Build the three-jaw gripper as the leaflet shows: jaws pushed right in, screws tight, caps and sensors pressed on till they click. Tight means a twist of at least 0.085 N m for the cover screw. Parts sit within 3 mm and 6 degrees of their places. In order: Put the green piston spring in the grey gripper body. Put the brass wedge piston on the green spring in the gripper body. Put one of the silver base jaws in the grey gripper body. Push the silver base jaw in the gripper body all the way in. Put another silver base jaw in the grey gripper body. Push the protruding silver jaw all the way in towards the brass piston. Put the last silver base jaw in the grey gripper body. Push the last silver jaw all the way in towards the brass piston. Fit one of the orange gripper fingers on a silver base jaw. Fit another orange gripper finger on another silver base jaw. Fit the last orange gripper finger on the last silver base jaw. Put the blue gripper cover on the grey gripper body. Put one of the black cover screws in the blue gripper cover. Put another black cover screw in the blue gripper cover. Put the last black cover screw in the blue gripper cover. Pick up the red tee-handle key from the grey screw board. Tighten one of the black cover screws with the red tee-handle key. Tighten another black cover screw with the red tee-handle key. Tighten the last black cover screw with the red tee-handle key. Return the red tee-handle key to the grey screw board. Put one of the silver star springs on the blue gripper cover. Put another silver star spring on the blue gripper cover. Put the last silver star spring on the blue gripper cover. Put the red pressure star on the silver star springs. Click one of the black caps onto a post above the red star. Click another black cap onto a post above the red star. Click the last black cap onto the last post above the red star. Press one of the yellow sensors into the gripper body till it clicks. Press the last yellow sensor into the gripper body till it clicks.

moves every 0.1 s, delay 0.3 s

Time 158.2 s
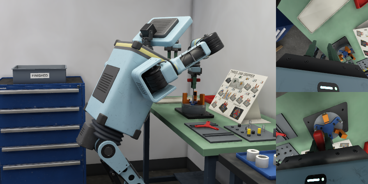C510 R585581761500600500477500597017e594511686 L562549843500600500577500436038e494527862

R500501499500445500500e506512500
R500501500500445500500
R500500500500446500500
R500500500500446500500
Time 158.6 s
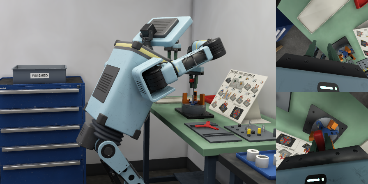C510 R585581761500600500409500541017e598519685 L562549843500600500577500436038e494527862

R500500499500445500500e504510500
R500500499500445500500
R500500499500447500500
R501501499499448500500e502507502
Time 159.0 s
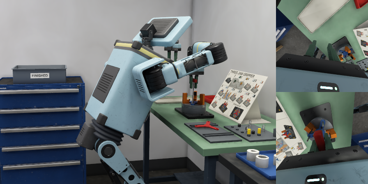C510 R585581761500600500408500461017e600524685 L562549843500600500577500436038e494527862

R501500500500447499500e501503500
R500499500500446500500
R500500500499446500500
R501500501500446500500e502508502
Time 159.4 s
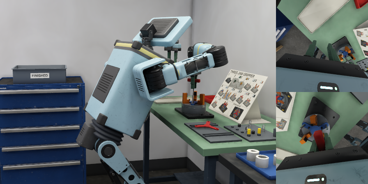C510 R585581761500600500464500407017e602528685 L562549843500600500577500436038e494527862

R501500501500446500500
R501500500500445500500
R500501500499445500500
R500500500500447499500e501506502
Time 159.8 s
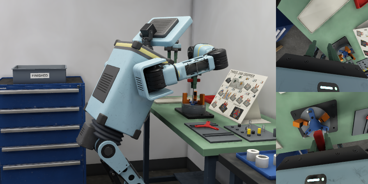C510 R585581761500600500534500406017e602531686 L562549843500600500577500436038e494527862

R500500501500455500500
R500500500500465500500
R500500500500480500500
R500500500500493500500
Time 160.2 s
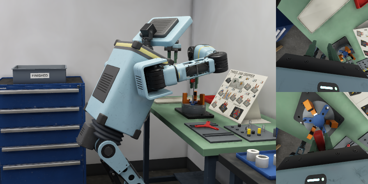C510 R586581761500600500594500465017e603535686 L562549843500600500577500436038e494527862

hold
hold
hold
hold
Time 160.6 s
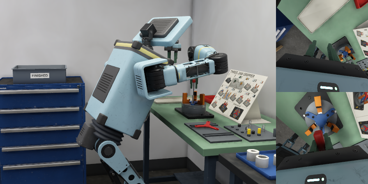C510 R586581761500600500598500482017e604536687 L562549843500600500577500436038e494527862

hold
R500501500
R500502499
R500503499
R500504500
R500505500
R500505500
R500504500
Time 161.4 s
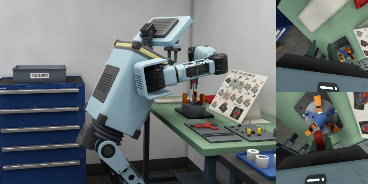C510 R586582761500600500598500482017e604537686 L562549843500600500577500436038e494527862

hold
hold
R500501500500524500500
R500501499500549500500e499491498
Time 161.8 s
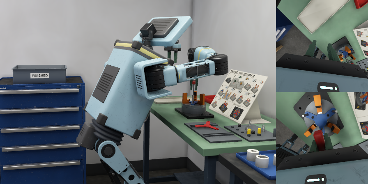C510 R586584761500600500598500482017e604538686 L562549843500600500577500436038e494527862

R500501499500558500500
R499501499500559500500
R499501499500559500500
R499501500500559501500e498491499
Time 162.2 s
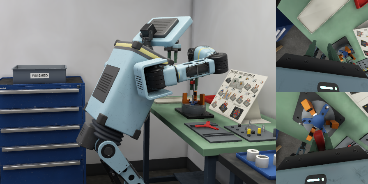C510 R586584761500600500580500440017e604536686 L562549843500600500577500436038e494527862

R499501500500559501500
R499501500500559500500
R499501500500559500500e497489498
R499501500500559500500
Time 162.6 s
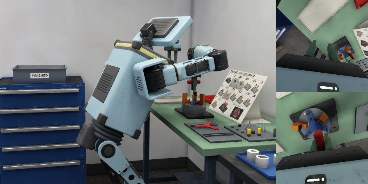C510 R585584761500600500493500400017e603531685 L562549843500600500577500436038e494527862

R499501500501559500500
R499501501501559500500e496487498
R499501501501559501500
R499501501500559501500
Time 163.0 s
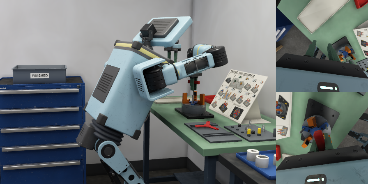C510 R585584761500600500418500442017e601526685 L562549843500600500577500436038e494527862

R499501501500559500500e494486500
R500501501500559500500
R500501501501559500500
R500501501501559500500e492485501
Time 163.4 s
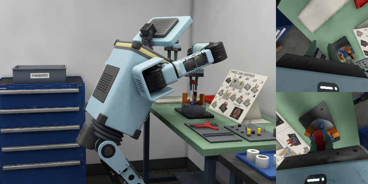C510 R585584761500600500401500516017e600522685 L562549843500600500577500436038e494527862

R500501501500559500500
R500501501500559500500
R501501501501559500500
R501501501501559500500e488482503
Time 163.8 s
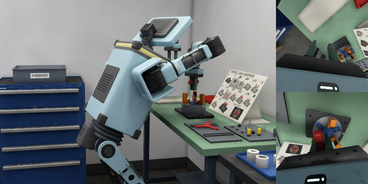C510 R585584761500600500460500592017e595514686 L562549843500600500577500436038e495527862

R501500501500559500500
R500500501500555500500
R500500500501535500500
R500500500
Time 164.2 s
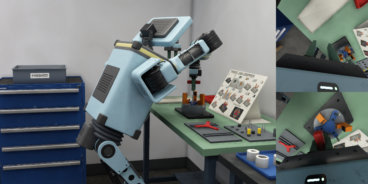C510 R585584761500600500535500594017e592509687 L562549843500600500577500436038e495527862

hold
hold
R500495501500497500500
R500491501500494500500
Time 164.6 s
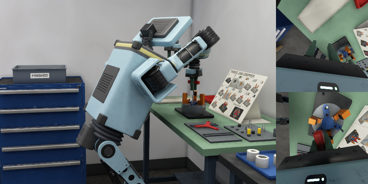C510 R585584761500600500571500571017e589504688 L562549843500600500577500436038e495527862

R500492501500489500500
R500497500500483500500
R500499500500468500500
R499500500500454500500
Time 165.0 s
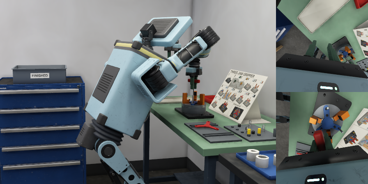C510 R585582761500600500566500575017e589504687 L562549843500600500577500436038e494527862

R500500499500448500500
R500500499499446500500e509513498
R499500500499446499500
R499500500500445499500
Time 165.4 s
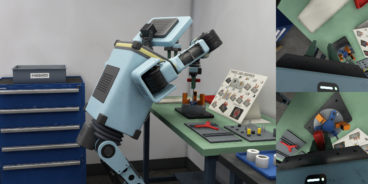C510 R585581761500600500518500598017e592508686 L562549843500600500577500436038e494527862

R499501500500445500500
R500501499500446500500
R500500499500446500500e506512499
R500500500500446500500
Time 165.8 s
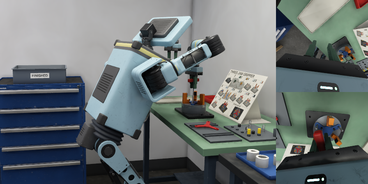C510 R585581761500600500440500580017e596514686 L562549843500600500577500436038e494527862

R500500500499445500500
R500500499500445500500
R500500499500445500500e504510500
R501500499500446500500
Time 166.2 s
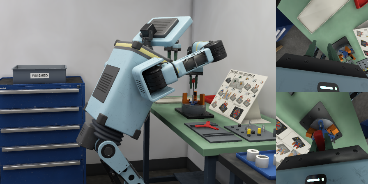C510 R585581761500600500401500511017e599521685 L562549843500600500577500436038e494527862

R500500500499446500500
R500500500499445500500
R500500500500445500500e503510501
R501500500500446500500
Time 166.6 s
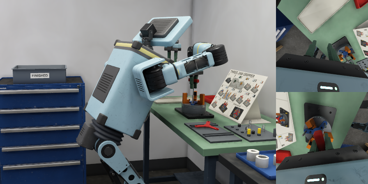C510 R585581761500600500431500428017e602527685 L562549843500600500577500436038e494527862

R501500499500446500500
R501501500500445500500e502509502
R501500500500445500500
R500500501499445500500
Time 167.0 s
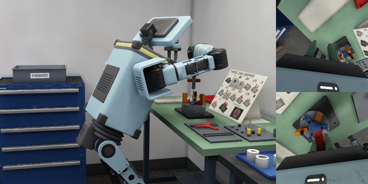C510 R585581761500600500506500400017e603532685 L562549843500600500577500436038e494527862

R500500501499445500500e501506502
R500500500500447500500
R500500500500456500500
R500500500500467500500
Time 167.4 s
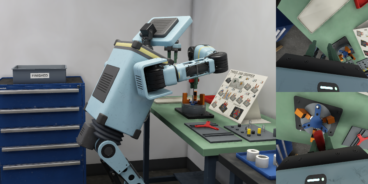C510 R585581761499600499570500429017e603535686 L562549843500600500577500436038e494527862

R500503500500482499500
R500506500500494499500
R500507500500499500500
R500506500500504501500
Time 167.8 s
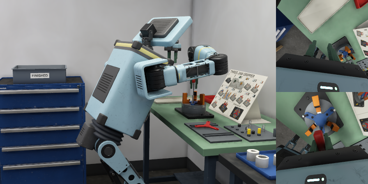C510 R586581761500600500598500480017e604537687 L562549843500600500577500436038e494527862

R500504500500524500500
R500502499500546500500e499493499
R500502499500557500500
R500502499500560500500
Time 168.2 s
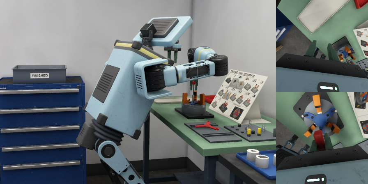C510 R586584761500600500597500476017e604539686 L562549843500600500577500436038e494527862

R499502499500560500500
R499502499500560500500e497489498
R499502500500560501500
R499502500500560501500
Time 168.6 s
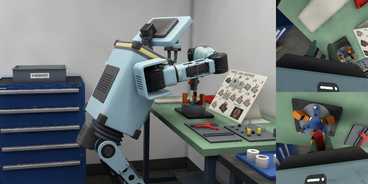C510 R585584761500600500537500407017e604535686 L562549843500600500577500436038e494527862

R499502500500560500500
R499502500500560500500
R499501500500560500500e497489499
R499501501501560500500
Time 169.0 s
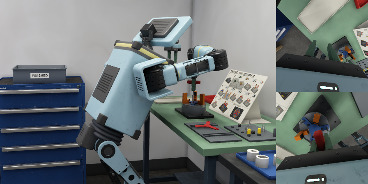C510 R585584761500600500462500408017e603532685 L562549843500600500577500436038e495527862

R499501501501560500500e495486501
R499501501500559500500
R499501501500559501500
R500501501501559501500
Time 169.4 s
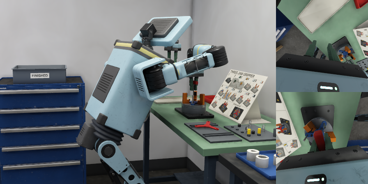C510 R585584761500600500401500483017e601526685 L562549843500600500577500436038e494527862

R500501501501559500500e494485499
R500501501500559500500
R500501501500559500500
R500501501500559500500
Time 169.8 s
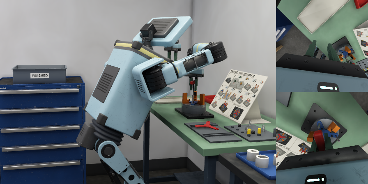C510 R585584761500600500418500557017e600522685 L562549843500600500577500436038e494527862

R500501501501559500500e491484502
R501501501501559500500
R501501501500559500500
R501501501500555500500
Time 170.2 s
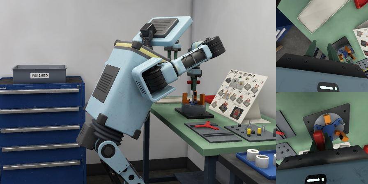C510 R585584761500600500503500600017e595514686 L562549843500600500577500436038e494527862

R500501500501534500500
R500501500501512500500
hold
hold
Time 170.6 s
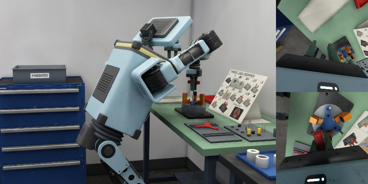C510 R585584761500600499567501574017e592509687 L562549843500600500577500436038e494527862

R500496501500497500500
R500491500500493500500e498496498
R500491500500489500500
R500496500500483500500
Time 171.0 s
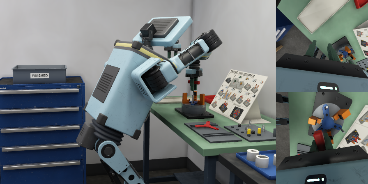C510 R585584761500600499570500572017e592508687 L562549843500600500577500436038e494527862

R500499501500468500500
R500500500500453500500
R500500500500447500500
R499500500500446500500
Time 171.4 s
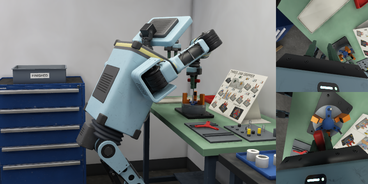C510 R585581761500600500546500589017e593509686 L562549843500600500577500436038e494527862

R499500500500445500500e507512498
R499500500500446500500
R499500500500446499500
R500501499500445499500
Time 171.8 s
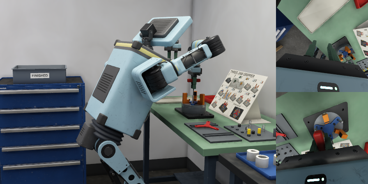C510 R585581761500600500467500594017e597516685 L562549843500600500577500436038e494527862

R500501499499445500500
R500500499499446500500
R500500500500446500500e504510500
R500500499500445500500
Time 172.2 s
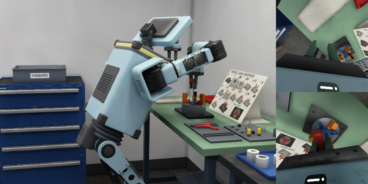C510 R585582761500600500408500540017e600522685 L562549843500600500577500436038e494527862

R500500499500445500500
R500500499500446500500
R500500500499446500500e502508502
R501500500499445500500
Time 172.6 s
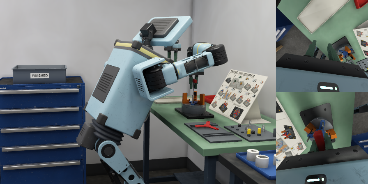C510 R585581761500600500405500470017e601526685 L562549843500600500577500436038e494527862

R500500500500445500500
R501500499500446500500
R501500499500446500500
R501500500500445500500e501506501
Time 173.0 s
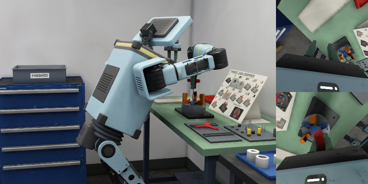C510 R585581761500600500466500406017e603531685 L562549843500600500577500436038e494527862

R500500501499445500500
R500500501499446500500
R500500501500446500500
R501500500500447500500
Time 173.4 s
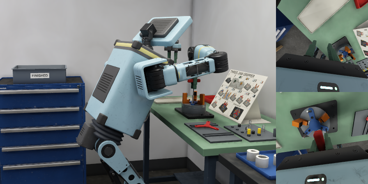C510 R585581761500600500536500407017e603534685 L562549843500600500577500436038e494527862

R501500500500455499500
R500501500500466500500e500501501
R500503500500482500500
R500506500500494500500
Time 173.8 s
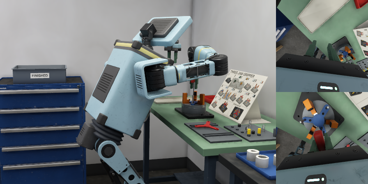C510 R586581761500600500594500466017e604539687 L562549843500600500577500436038e494527862

R500507500
R500506500500504500500
R500504500500525500500
R500502499500547500500
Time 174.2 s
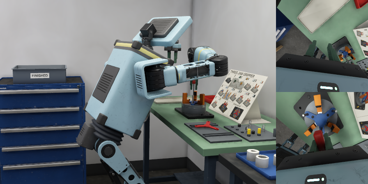C510 R585583761500600500598500483017e604539687 L562549843500600500577500436038e494527862

R500502499500558500500
R499502499500559500500
R499502500500559500500e499492498
R499502500500560500500
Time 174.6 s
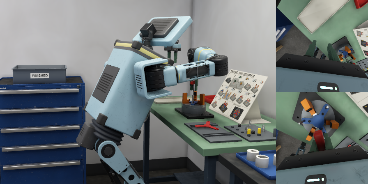C510 R585584761500600500573500432017e604538686 L562549843500600500577500436038e494527862

R499502500500560501500
R499502500500560500500e499492498
R499502500501560500500
R499502500501560500500e498490497
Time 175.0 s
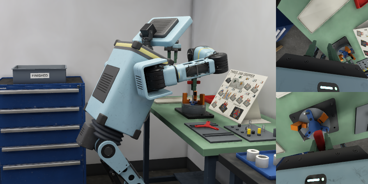C510 R585584761500600500504500400017e604536686 L562549843500600500577500436038e494527862

R499502500500559501500
R499502501500559501500
R499502501500559500500e496487500
R499502501500559500500
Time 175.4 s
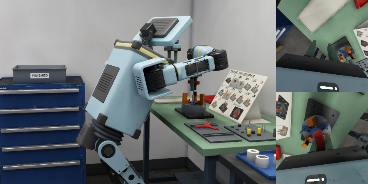C510 R585584761500600500418500442017e603531685 L562549843500600500577500436038e495527862

R499502501500559500500
R500501501501560501500
R500501501501559501500e495486499
R500501501501559500500
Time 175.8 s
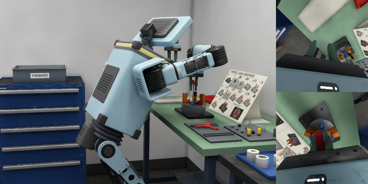C510 R585584761500600500401500516017e601527685 L562549843500600500577500436038e494527862

R500501501500559500500
R500501501500559500500
R500501501500559500500
R500501501501559500500
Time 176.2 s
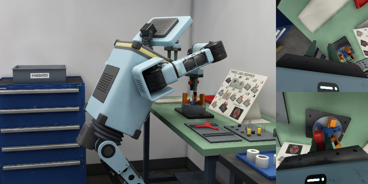C510 R585584761500600500460500592017e599520685 L562549843500600500577500436038e494527862

R501501500501559500500e491484501
R501501500501555501500
R501501500500534500500
R500501501500512500500
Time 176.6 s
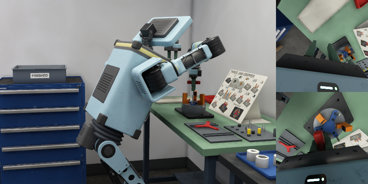C510 R585584761500600500536500593017e597516686 L562549843500600500577500436038e494527862

R500501501500502500500
hold
R500500500
R500496500500496500500
